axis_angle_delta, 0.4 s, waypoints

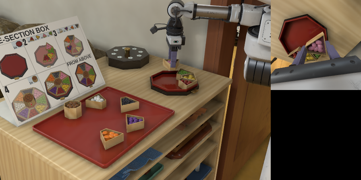R 688 -171 84, 0 1 -100, 70 -71 -1, 57. Base. Camera -80 922 630, 59 -66 -46, -74 -67 1

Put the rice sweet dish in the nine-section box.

position: 0.2 -0.9 -1.2; rotation: -0.33 -0.28 -0.90 0.8; gripper: 5.3
base: 0.0 0.0 0.0
